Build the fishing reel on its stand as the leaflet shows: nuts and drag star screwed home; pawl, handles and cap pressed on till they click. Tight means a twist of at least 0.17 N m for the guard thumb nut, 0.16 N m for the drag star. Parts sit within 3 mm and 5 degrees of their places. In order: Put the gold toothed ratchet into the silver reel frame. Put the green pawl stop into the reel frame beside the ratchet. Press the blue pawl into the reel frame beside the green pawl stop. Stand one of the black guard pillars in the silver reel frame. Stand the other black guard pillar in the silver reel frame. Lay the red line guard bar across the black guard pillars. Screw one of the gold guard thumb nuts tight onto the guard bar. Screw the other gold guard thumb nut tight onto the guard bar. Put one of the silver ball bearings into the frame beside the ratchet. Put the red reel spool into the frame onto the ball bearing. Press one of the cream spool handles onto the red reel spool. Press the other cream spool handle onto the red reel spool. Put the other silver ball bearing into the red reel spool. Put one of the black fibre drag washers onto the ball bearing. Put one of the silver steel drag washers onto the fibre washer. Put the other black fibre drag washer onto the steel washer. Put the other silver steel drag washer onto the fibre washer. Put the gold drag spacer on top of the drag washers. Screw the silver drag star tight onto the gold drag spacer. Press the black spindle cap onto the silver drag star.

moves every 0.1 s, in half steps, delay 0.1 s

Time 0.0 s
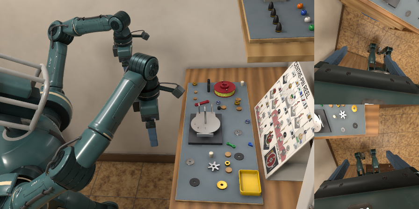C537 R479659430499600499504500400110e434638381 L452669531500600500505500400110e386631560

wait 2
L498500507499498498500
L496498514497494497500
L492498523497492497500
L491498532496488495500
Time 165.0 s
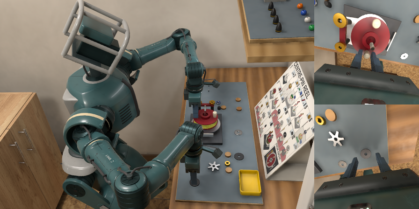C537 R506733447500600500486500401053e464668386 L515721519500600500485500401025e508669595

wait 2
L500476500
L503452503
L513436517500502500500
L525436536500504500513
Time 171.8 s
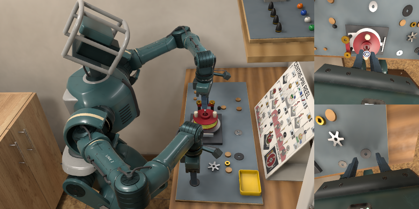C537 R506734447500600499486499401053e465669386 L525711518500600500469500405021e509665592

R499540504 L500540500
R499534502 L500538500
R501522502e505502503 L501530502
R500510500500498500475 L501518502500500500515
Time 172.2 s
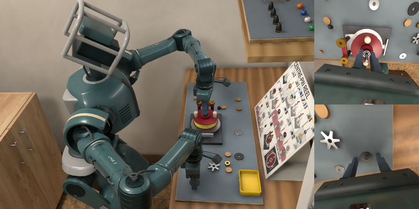C537 R506741447500600500486500401053e466671386 L525718518500600500468500405021e510668592

R500502500 L500510500500500500509
R500502500500502500500 L500506500
hold
hold
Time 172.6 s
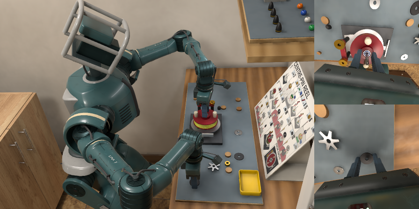C537 R506742447500600500486500401037e466671386 L525720518500600500468500405030e510670592

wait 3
L500484500
L500466500
L499452498
L503444503e495466497
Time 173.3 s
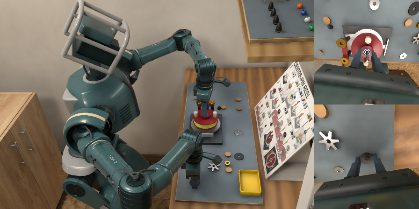C537 R506742447500600499486500401037e466671386 L525715518500600500468500405030e509667592

L516442525500498500500
R500498500 L532446551500496500520
R502480506 L544478571500494500500
R505460517 L551512581500492500500
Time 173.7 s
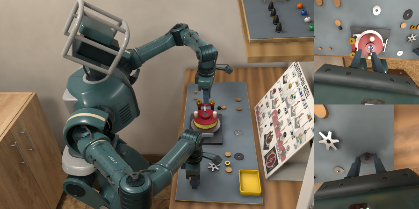C537 R506742447500600499486499401037e466670387 L530703525500600500470500404038e506663598

R512452547 L552530587500492500500
R519454572 L556532590500492500500
R522456583 L555532588500492500500e475518543
R523458585 L552530587500492500500e479510533
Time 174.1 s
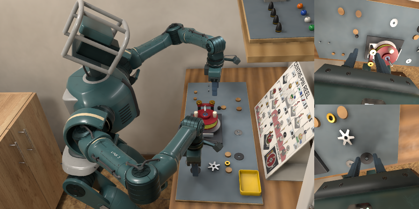C537 R510731459500600499486499401037e476665396 L542710545499600500476499403050e500668609

R523458587 L552530587502492499500
R523458587e548470571 L552530587502492499500
R523458585e542470573 L552530585500494500500
R523456585e539476576 L551530581499494498500
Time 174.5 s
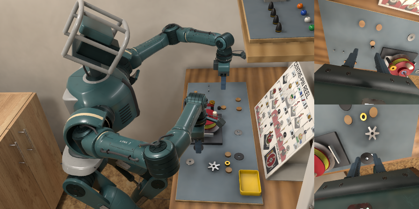C537 R515722478500600499486499401037e487659412 L553716564499600500482500402050e497671614

R523456587e533478578 L539528563501494498500
R523458587e528478581 L527524542
R523458585e524482583 L512514519
R523458585e518482584 L504504505500498500500
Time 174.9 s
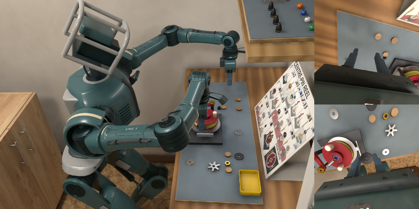C537 R520712497500600499486499401037e494654430 L561722576500600500485500401050e496673615

R523460585e513484586
R521464579e507488581 L499500498
R516490556e505498559
R508516529
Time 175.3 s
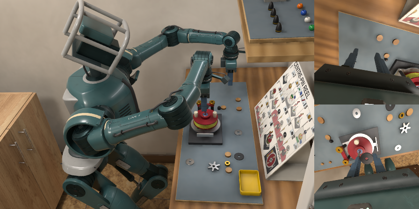C537 R524705513500600499486499401037e496652445 L561722576499600500486500401050e496673615

R503516512502500501500
R501506504
hold
hold
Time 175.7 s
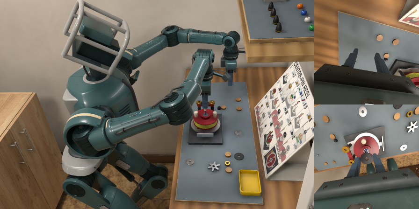C537 R525707518500600500486500401037e496653449 L561722576499600500486500401050e496673615

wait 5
R500502500
R501506502
R499510502
R499512502
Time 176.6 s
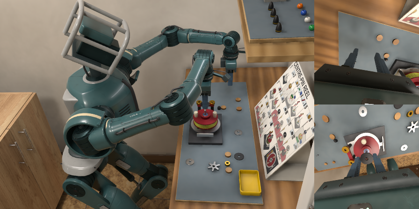C537 R525708518500600500486500401037e496654449 L561722576499600500486500401050e496673615

R500512500
R500512500
R500508500
R500504500
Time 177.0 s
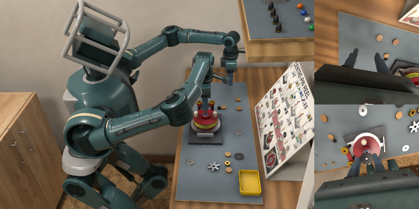C537 R525710518500600500486500401037e497655449 L561722576499600500486500401050e496673615

hold
hold
hold
R500516500
R500530500
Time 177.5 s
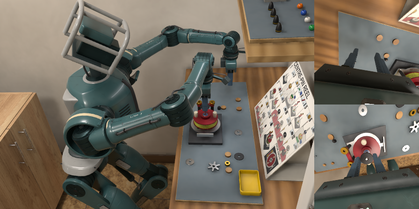C537 R525712518500600500486500401037e497656449 L561722576499600500486500401050e496673615

R500536500
R500534500
R500528500
R500518500499500498514
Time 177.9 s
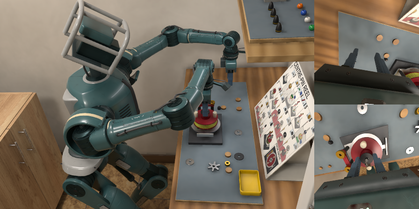C537 R525718518499600500486500401037e498659448 L561722576499600500486500401050e496673615

R500510500500500500508
R500504500500500500500
hold
hold
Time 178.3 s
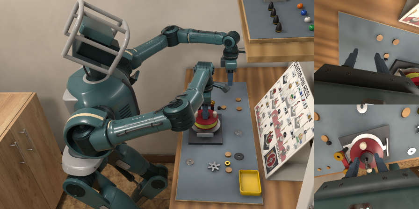C537 R525720518500600500486500401045e498660448 L561722576499600500486500401050e496673615

hold
R500484500
R500466500
R500452500
R496446495
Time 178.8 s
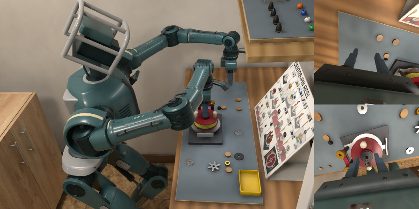C537 R525715518500600500486500401045e497657448 L561722576499600500486500401050e496673615

R485446471
R474458445500500500505
R465494425e485486419
R463530415e482502409
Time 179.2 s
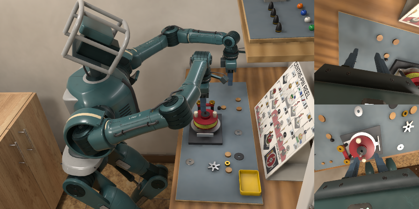C537 R521705510501600500486500401049e495652437 L561722576499600500486500401050e496673615

R460548412
R460550412
R460548414
R460550414
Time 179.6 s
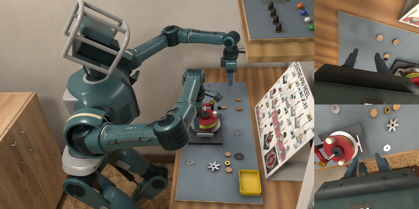C537 R513715490501600500486500401050e489657416 L561722576499600500486500401050e496673615

R461554418
R467558429
R479558456e479524463
R492550481
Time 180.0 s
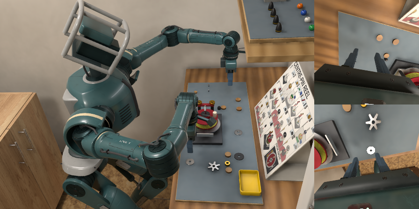C537 R505726475500600500486500401050e483662404 L561722576499600500486500401050e496673615

R498530494
hold
hold
hold
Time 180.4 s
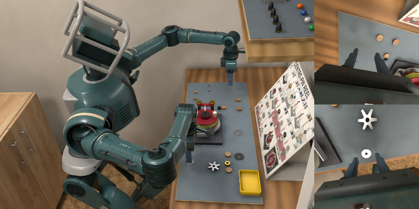C537 R504733472500600500486500401050e482665402 L561722576499600500486500401050e496673615

hold
R501518502
R501534502
R500540500
R500534500
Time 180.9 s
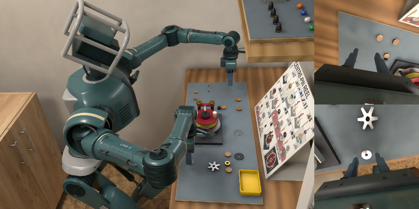C537 R504737473500600500486500401050e483667402 L561722576499600500486500401050e496673615

R502522499500498500500
R500510500500498500475
hold
R500500500500502500500
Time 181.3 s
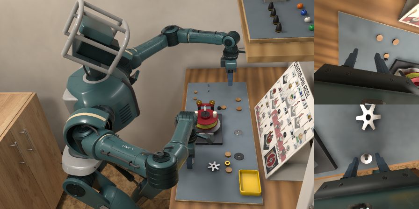C537 R504742472500600500487500401048e483670403 L561722576499600500486500401050e496673615

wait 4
R500500500500500500490
hold
hold
R500480500
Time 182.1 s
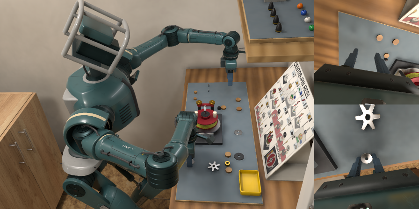C537 R504742472500600500486500401032e483670403 L561722576499600500486500401050e496673615

R501456502
R502432508
R506418515e500456513
R516420535e511452530
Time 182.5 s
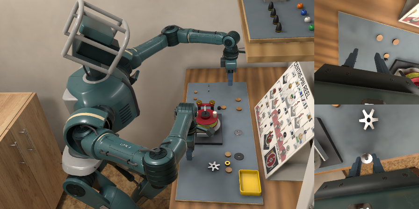C537 R505728474500600500486500401032e483663403 L561722576499600500486500401050e496673615

R525432555
R530448568
R535460575
R538464579
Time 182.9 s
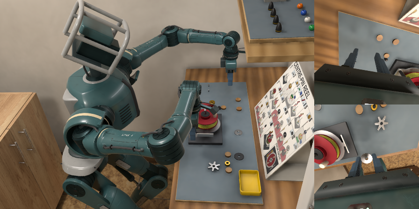C537 R511716488499600499486499401032e489656417 L561722576499600500486500401050e496673615

R538462581
R538464579
R536464579
R535464577e512484584
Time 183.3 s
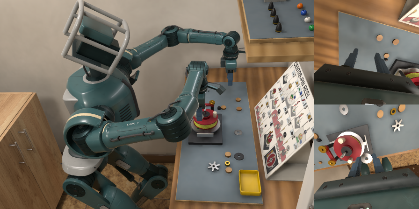C537 R520708506499600499486499401032e495653436 L561722576499600500486500401050e496673615

R533470571e507486579
R523494551e504498555
R514518525
R507518508
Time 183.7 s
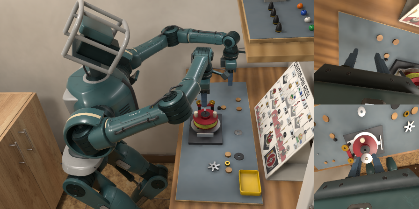C537 R525706517500600499486499401032e496653449 L561722576499600500486500401050e496673615

hold
hold
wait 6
R500502500
R500508500
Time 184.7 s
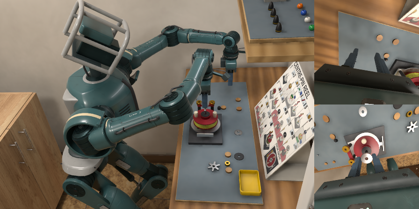C537 R525707518500600500486500401032e496653449 L561722576499600500486500401050e496673615

R500512500
R500512500
R500510500
R500510500
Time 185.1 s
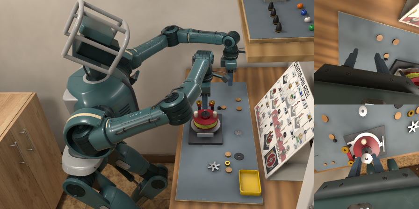C537 R525709518500600500486499401032e497654449 L561722576499600500486500401050e496673615

R500510500
hold
hold
hold
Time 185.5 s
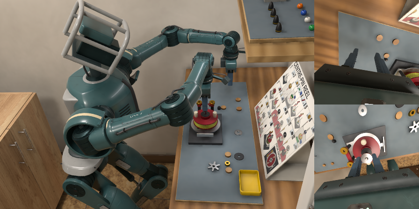C537 R525711518500600499486499401032e497655449 L561722576499600500486500401050e496673615

R500514500
R500528500
R500532500
R500530500
